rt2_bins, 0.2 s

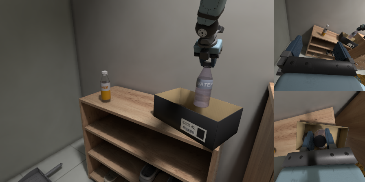R 311 -903 299, 30 -51 -80, -86 -51 0, 33. L 560 65 345, 54 -84 -7, -82 -54 19, 94. Camera -219 -356 408, 88 -35 -34, -37 -93 1

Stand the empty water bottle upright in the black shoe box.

0 128 128 100 128 128 128 168 128 128 128 128 128 128 0
